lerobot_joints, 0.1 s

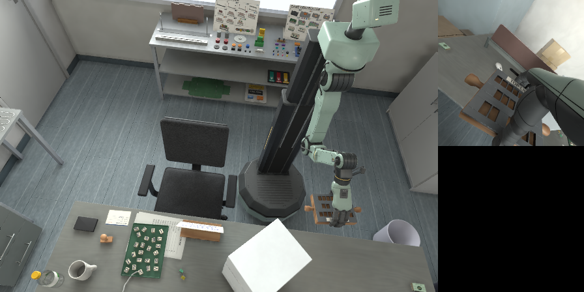R joints -4 9 134 -3 -106 2, 539 41 334, 0 0 -100, 100 0 0, 115, tips 19 -19 144, 28 133 144, 6 132 147, -16 132 143. Torso joints 747. Base. Camera 972 -558 1500, -55 4 -84, 0 100 5
{"j1.pos": -3.8, "j2.pos": 8.7, "j3.pos": 134.2, "j4.pos": -2.6, "j5.pos": -105.9, "j6.pos": 2.5, "grip.pos": 100, "thumb_x.pos": 19.4, "thumb_y.pos": -19.0, "thumb_z.pos": 144.0, "index_x.pos": 27.7, "index_y.pos": 132.9, "index_z.pos": 144.1, "middle_x.pos": 5.5, "middle_y.pos": 132.3, "middle_z.pos": 147.3, "ring_x.pos": -15.7, "ring_y.pos": 132.5, "ring_z.pos": 142.6, "t1.pos": 746.8, "forward.pos": 0.0, "left.pos": 0.0, "turn_left.pos": 0.0}

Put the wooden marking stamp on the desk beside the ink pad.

{"j1.pos": -3.9, "j2.pos": 9.0, "j3.pos": 134.4, "j4.pos": -2.7, "j5.pos": -106.4, "j6.pos": 2.4, "grip.pos": 100, "thumb_x.pos": 16.3, "thumb_y.pos": 5.0, "thumb_z.pos": 148.0, "index_x.pos": 27.3, "index_y.pos": 115.4, "index_z.pos": 149.0, "middle_x.pos": 6.1, "middle_y.pos": 116.5, "middle_z.pos": 149.3, "ring_x.pos": -15.1, "ring_y.pos": 125.5, "ring_z.pos": 144.6, "t1.pos": 747.1, "forward.pos": 0.0, "left.pos": 0.0, "turn_left.pos": 0.0}
